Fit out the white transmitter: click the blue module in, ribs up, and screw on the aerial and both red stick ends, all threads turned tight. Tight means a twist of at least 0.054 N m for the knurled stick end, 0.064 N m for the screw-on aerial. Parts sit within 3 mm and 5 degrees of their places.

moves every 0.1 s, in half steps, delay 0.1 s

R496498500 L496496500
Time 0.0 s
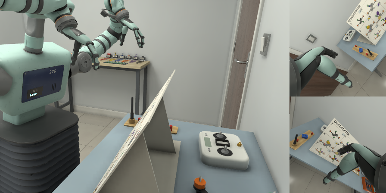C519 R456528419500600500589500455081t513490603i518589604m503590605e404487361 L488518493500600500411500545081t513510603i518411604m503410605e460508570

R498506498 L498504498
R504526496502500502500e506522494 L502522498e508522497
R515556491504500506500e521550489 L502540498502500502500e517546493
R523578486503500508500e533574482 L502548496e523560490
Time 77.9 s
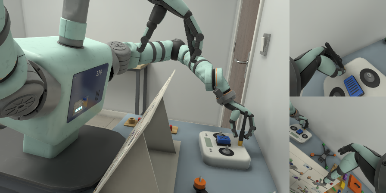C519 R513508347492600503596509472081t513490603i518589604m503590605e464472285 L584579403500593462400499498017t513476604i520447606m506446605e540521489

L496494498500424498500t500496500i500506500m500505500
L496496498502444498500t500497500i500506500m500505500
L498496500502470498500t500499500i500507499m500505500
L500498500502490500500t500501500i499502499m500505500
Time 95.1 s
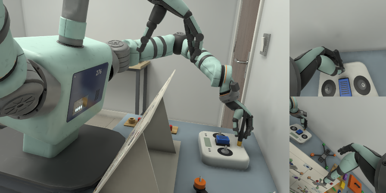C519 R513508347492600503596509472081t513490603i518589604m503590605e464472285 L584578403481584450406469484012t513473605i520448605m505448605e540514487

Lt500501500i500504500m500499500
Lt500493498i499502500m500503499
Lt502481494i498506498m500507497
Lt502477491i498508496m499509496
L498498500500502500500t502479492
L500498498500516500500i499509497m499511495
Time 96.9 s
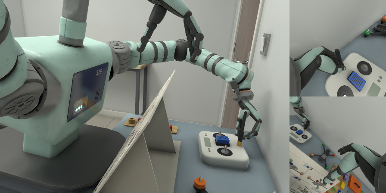C519 R513508347492600503596509472081t513490603i518589604m503590605e464472285 L585579403454584473418470548007t517472605i519451605m503452604e542521485

Lt497477491i499509497m501507497
L496498500500496500500t498492498i500503499m500502499
L494498500500492500500t500501500i499499500m499499500
L494498500502488502500i499498500m499498500
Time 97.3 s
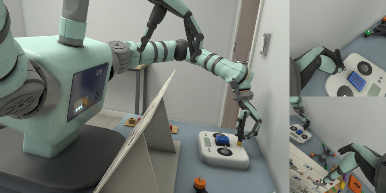C519 R513508347492600503596509472081t513490603i518589604m503590605e464472285 L585579403455585472416470546008t516472605i519451605m504452604e542521485

L494498500500484502500t500502500i499498500m500497500
L496496500500478500500t500503500i500498500m500497501
L496496502500474500500t500507499i500494500m500493501e498480500
L494496502500464500500t498505499i501494500m501494501
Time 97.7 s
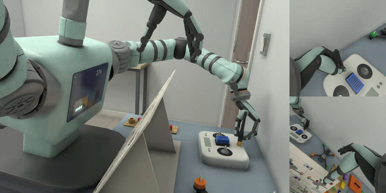C519 R513508347492600503596509472081t513490603i518589604m503590605e464472285 L584579403459584465410469532016t516476605i519447605m503448604e541518486

L494494502500454500500t498502499i501497500m502496500
L494494502500448500500t497500500
L494496502500450500500t498499500m501500500
L496496502500460500500
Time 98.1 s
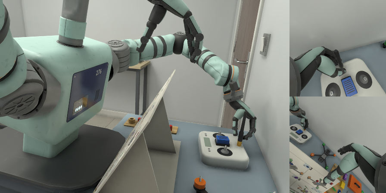C519 R513508347492600503596509472081t513490603i518589604m503590605e464472285 L584578403476584452405469494022t513478605i520444605m505444605e540513487

L496496502500470500500m500500501
L496498500500484500500
L498498500
hold
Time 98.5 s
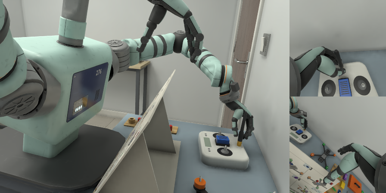C519 R513508347492600503596509472081t513490603i518589604m503590605e464472285 L584579403481584450406469485021t513478604i520444605m505444605e540513487

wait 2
Lt500497500i500501501m500503500
Lt500495500i500503501m500505500
Li500504500m500506500
Lt500495500i500506500m500506500
Lt500499500i500506500m500506500
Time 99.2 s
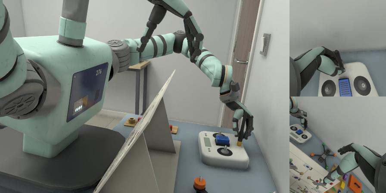C519 R513508347492600503596509472081t513490603i518589604m503590605e464472285 L584579403481584450406469485013t513474605i520447606m505449606e540513487

Lt500501500i500506500m500501500
Li500507500m500500499
L496498498t500493498i500504498m500505497
Lt501482494i498507496m500510496
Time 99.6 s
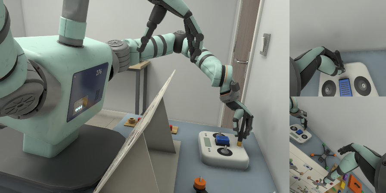C519 R513508347492600503596509472081t513490603i518589604m503590605e464472285 L584579403481584450406469485011t513475605i520452607m505450606e540513487

Lt502476491i497510495m499513495
L496496498500502500500t503475490i497511495m499514494
L498498498500514500500t503473488i498512494m499515492
L498498498500530500500t504472487i498513494m499516491
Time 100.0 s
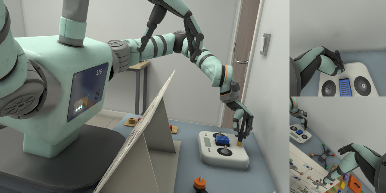C519 R513508347492600503596509472081t513490603i518589604m503590605e464472285 L584579403479584451405470489008t512473604i520453605m506451606e540513487

L500498498500544500500m498516492
L502498496500552500500i497512495
L502498496500554500500
L500496496498554500500
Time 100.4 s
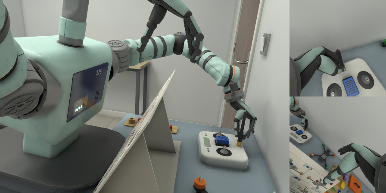C519 R513508347492600503596509472081t513490603i518589604m503590605e464472285 L584579403463585462408469523008t516474605i520453605m507452605e541516486

L500496496498548500500
L500496498500538500500t497473488i497510496m498512494
L498496500500522500500t496475490i498508497m498509495
L498496500500508502500t496472488i498510496m498510494
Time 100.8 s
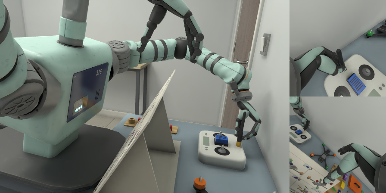C519 R513508347492600503596509472081t513490603i518589604m503590605e464472285 L584579403454585473417470547008t518475605i520453605m507454605e542520485

L498496500500502502500t496469486i498511496m498511494
hold
Lt496470486
hold
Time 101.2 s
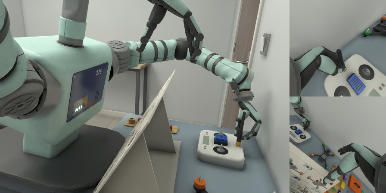C519 R513508347492600503596509472081t513490603i518589604m503590605e464472285 L584579403454585474418470548008t518474605i520454605m507454604e542520484

hold
L498496500500498500500t497484495i499505498m498506498
L498496500500492500500t501500500i500501500m500501500
L498496502500488502500t500501500i500499500m500499500
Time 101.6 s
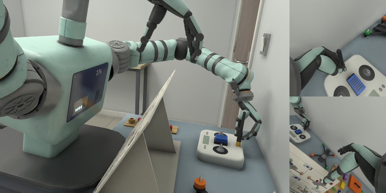C519 R513508347492600503596509472081t513490603i518589604m503590605e464472285 L584579403455585473417470546009t517475605i521453605m507454605e542519485

L496496502500484502500t500501500i500498500m501498500
L494496502500478500500t500501500i500497500m501497500
L494496502500474500500t500502499i500497500m501496500
L492496501500464500500t498504499i500493500m500492500
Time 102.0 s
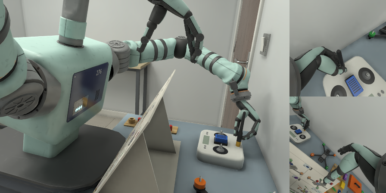C519 R513508347492600503596509472081t513490603i518589604m503590605e464472285 L584579403458585466411470534014t518478606i521451605m508451605e541517486

L490494501500454500500t497502499m499493500
L490494499500450500500t496499500i499495500m498495501
L492496499500450500500t497498500
L492498499500458500500
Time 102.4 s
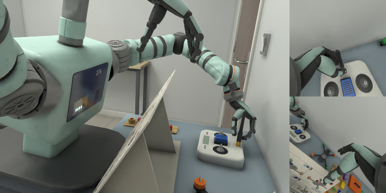C519 R513508347492600503596509472081t513490603i518589604m503590605e464472285 L583579403474585453405470497022t514479605i520444605m506444605e540513487

L494496500500470500500t499499500m499500500e505490488
L496496500500484500500
L498496500
hold
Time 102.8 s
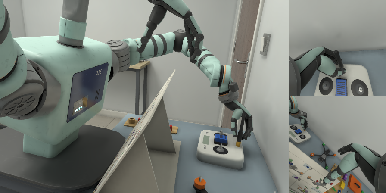C519 R513508347492600503596509472081t513490603i518589604m503590605e464472285 L583578402481585450406470484022t513478605i520444605m505444605e540511486

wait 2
Lt500496500i500502500m500503500
Lt500494500i500505500m500505500
Lm500505500
Lt500495500i500505500m500505500
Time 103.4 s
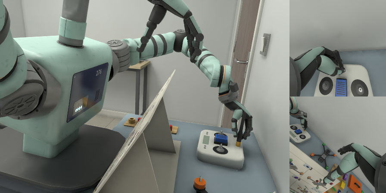C519 R513508347492600503596509472081t513490603i518589604m503590605e464472285 L583578402481585450406470484014t513474605i520448605m505448605e540511486

Lt499500500i500505500m500505500
Li500505500m500501500
Lt500500499
Lt501486496i499504498m500506497
Lt502476491i498508496m499510495
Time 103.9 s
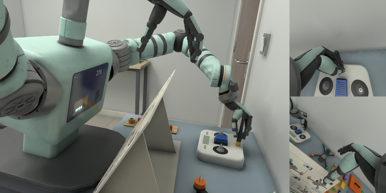C519 R513508347492600503596509472081t513490603i518589604m503590605e464472285 L583579402481585450406470484009t512473605i520452605m505450606e540511486

hold
L498498500500504500500m499511495
L500498500500520500500t504477491i498509497m500513494
L500500500500540502500t505475489i498510496
L502500498500556502500t504473488i498511495m500514493
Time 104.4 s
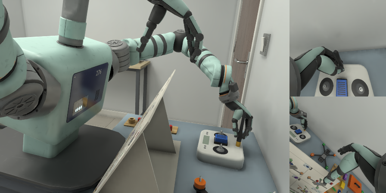C519 R513508347492600503596509472081t513490603i518589604m503590605e464472285 L583579402476585453405470494008t513472605i519452605m505450605e540512487

L502500496500562500500t503472487i498512495m499515493
L500498494498558500500t501471486m498514493
L498496494498550500500t499470486m498513494
L498496498500530500500t498470486
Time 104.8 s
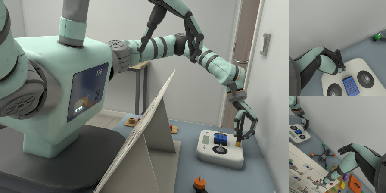C519 R513508347492600503596509472081t513490603i518589604m503590605e464472285 L583579402457584469413470538008t517473605i520453605m505452604e542517485

hold
hold
L496496500500498500500t497476490i498508497m499508496
L496496500500492502500t499492498i499503499m499503499
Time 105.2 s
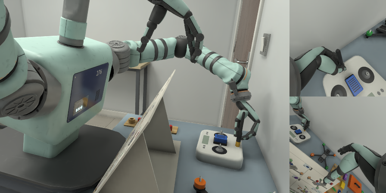C519 R513508347492600503596509472081t513490603i518589604m503590605e464472285 L583579402456585471414470542008t517473605i520453605m506452604e542517485

L496498500500488502500t500501500i500499500m500499500
L496498500498484500500t500501500m500498500
L496496502500476500500t500501499i500498500
L494496502500466500500t500502499i500497500m500497500
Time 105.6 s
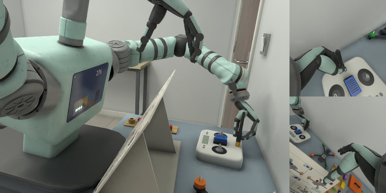C519 R513508347492600503596509472081t513490603i518589604m503590605e464472285 L583579402459584465410470532012t518475605i520451605m506451604e541515486

L492496503500452500500t499505499i500494500m500494500
L492496503500442500500t497503500
L494494502500446500500t497501500m500496501
L494494500500460500500t497499500i500498501e505486486
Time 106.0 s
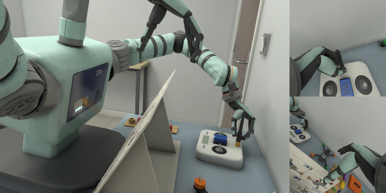C519 R513508347492600503596509472081t513490603i518589604m503590605e464472285 L582579402474584453405470497021t516479605i520446605m506445604e540511487

L496496500500478500500t498499500
Lm499499500
hold
hold
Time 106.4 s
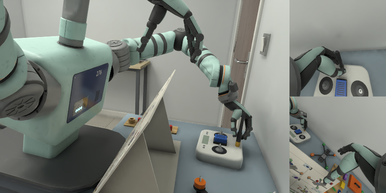C519 R513508347492600503596509472081t513490603i518589604m503590605e464472285 L583578402481585450406470484022t513478605i520444606m505444605e540510486

L496498498
Lt499497500i500504500m500503500
Lt499494500i500506500m500505500
Li500506500m500505500
Lt500495500i500507500m500505500
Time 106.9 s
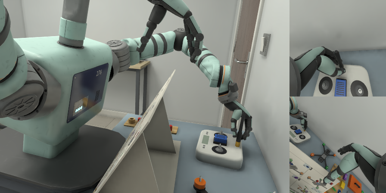C519 R513508347492600503596509472081t513490603i518589604m503590605e464472285 L582579402481585450406470484015t513475605i520448606m505447605e540510485

Lt500500499i500507500m500505500
Li500504500m500505500
Lt501493498i499505498m500502499
Lt502481495i498509496m500506497
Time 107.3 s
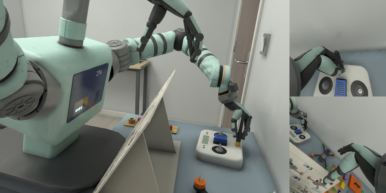C519 R513508347492600503596509472081t513490603i518589604m503590605e464472285 L583579402481585450406470484011t512475604i520453606m505451606e540510485

Lt503472489i497513494m499510494
L496496500t504470487i497515493m499512493
L498498500500504500500m499513492
L498498500500520502500
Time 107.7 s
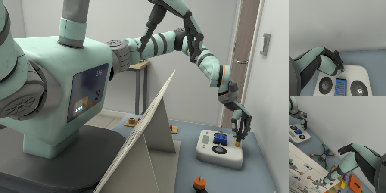C519 R513508347492600503596509472081t513490603i518589604m503590605e464472285 L582579402481585450406470485007t511472604i522455605m505450605e540510485

L500498500500538502500i495512495m500514493
L502500498500552500500m500515493
L502500498500560500500
L502500496498556500500
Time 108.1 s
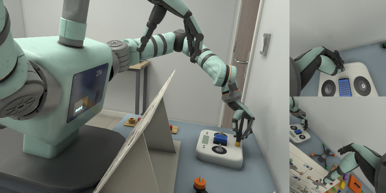C519 R513508347492600503596509472081t513490603i518589604m503590605e464472285 L583579402467585459406469514007t514472605i522454606m505450605e541513486

L500500496498546500500i495514494m500513494
L498498498500528502500
L496498500
hold
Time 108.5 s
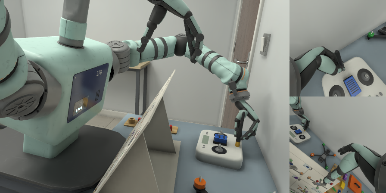C519 R513508347492600503596509472081t513490603i518589604m503590605e464472285 L583579402456584469413469539006t515472605i519454606m504452604e542516485

L494498500500500500500
hold
L496500500t500472487i497515493
Lt500478491i498512495m500508496
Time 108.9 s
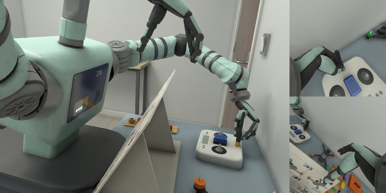C519 R513508347492600503596509472081t513490603i518589604m503590605e464472285 L583579402457585469413470540007t514473605i518453606m504452604e542516485

L496500500500496502500t500492498i500504499m500503499
L496500502500492502500t501500500i501500500m500499500
L496500502500486502500i500498500m500498500
L496498502500484502500t501501499i500498500m500497500
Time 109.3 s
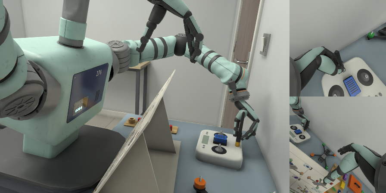C519 R513508347492600503596509472081t513490603i518589604m503590605e464472285 L583579402458584466411470534011t514475605i519452606m504451604e541515485

L496480502502490500500t501501499i500498499m500497500
L498458502t500504499i500493499m500494500
L498430500t499508500i500488499m501491501
L496408500t499506500i500491500m501494501
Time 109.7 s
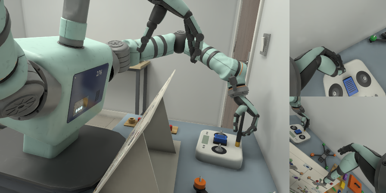C519 R513508347492600503596509472081t513490603i518589604m503590605e464472285 L583570402460585465410469530021t514479604i519445605m504445604e540511486

L494400500502506498500t499502500i501496500e492458499
L492402499506514496500t499500500m501499500e493460491
L484418499513536487500e497468488
L474438500518560477500e503484486
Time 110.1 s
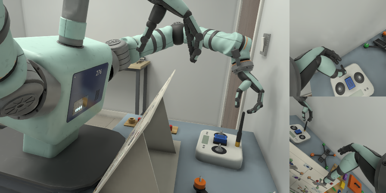C519 R513508347492600503596509472081t513490603i518589604m503590605e464472285 L580549402461590479415474546028t513481604i520441605m505441605e538502486

L466464502518574471500e502500496
L462492503512580469500e502508502
L466508506504582466500
L470518506496582466500
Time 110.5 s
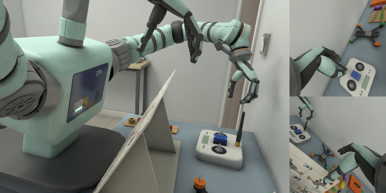C519 R513508347492600503596509472081t513490603i518589604m503590605e464472285 L574548404477597503445485582028t513481605i520441605m505441605e537503487

L480520505492576469500
L492516501490564475500
L498512500489546483500
L498506500493528491500
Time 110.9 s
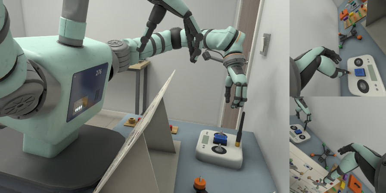C519 R513508347492600503596509472081t513490603i518589604m503590605e464472285 L573552404498600502488498599028t513481605i520441605m505441605e537510491

L498500500496514496500
hold
hold
hold
hold
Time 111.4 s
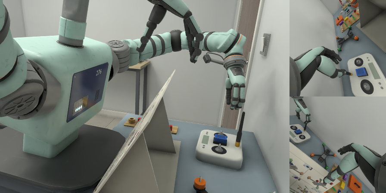C519 R513508347492600503596509472081t513490603i518589604m503590605e464472285 L573553404500600500494500600028t513481605i520441605m505441605e537511491

B495503500
B487507500
B477512500
B468517501
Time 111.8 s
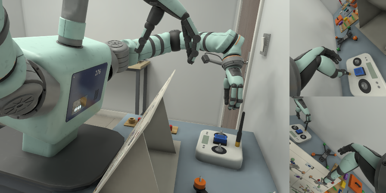C519 R510508350491600503596509472081t513490603i518589604m503590605e459472289 L569553408499600500494500600028t513481605i520441605m505441605e533511495

B461522501
B454526501
B449528501
B445530502
